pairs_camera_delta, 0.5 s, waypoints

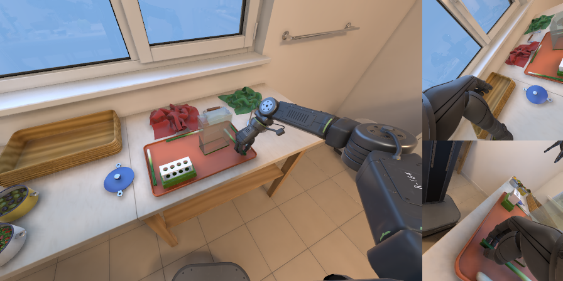R 135 44 650, 0 69 72, -91 29 -28, 9, tips 13 28 104, 20 49 105, 6 49 105, -8 34 51, -17 33 46. L -444 1 272, 0 68 73, 5 73 -68, 81, tips 13 10 103, 18 -89 104, 3 -90 105, -11 -90 102, -24 -88 86. Base. Head -3 47. Camera 534, 0 -68 -73

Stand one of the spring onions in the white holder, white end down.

R: position x=-8 y=-38 z=-77 rotation rx=-10.7 ry=+11.3 rz=+20.6 grip=-9 thumb thumb_x=+1 thumb_y=+9 thumb_z=-3 index index_x=-1 index_y=-5 index_z=-1 middle middle_x=+0 middle_y=-4 middle_z=-2 ring ring_x=-1 ring_y=+1 ring_z=-4 little little_x=+0 little_y=+1 little_z=-3 | L: position x=+0 y=+0 z=+0 | base forward=+0 left=+0 turn_left=+0.0
